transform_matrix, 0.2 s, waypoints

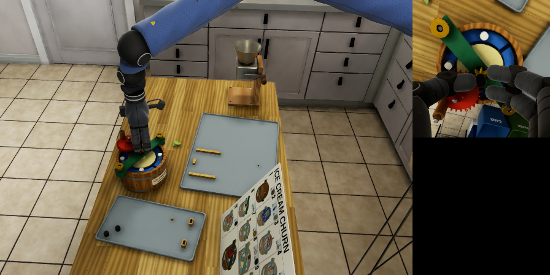R 947 -161 149, -1 2 -100, -41 91 3, 12, tips 0 -18 159, 15 16 160, -15 17 160. Base. Camera 581 627 947, 14 -73 -67, -98 -20 1
matrix: -0.914 -0.407 -0.007 0.947 -0.407 0.913 0.025 -0.161 -0.004 0.025 -1.000 0.149; gripper: 0.012; thumb: 0.000 -0.018 0.159; index: 0.015 0.016 0.160; middle: -0.015 0.017 0.160
base: 0.000 0.000 0.000

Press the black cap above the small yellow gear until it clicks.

matrix: -0.914 -0.407 -0.006 0.947 -0.407 0.913 0.025 -0.161 -0.004 0.026 -1.000 0.149; gripper: 0.000; thumb: 0.000 -0.009 0.159; index: 0.015 0.008 0.160; middle: -0.015 0.007 0.160
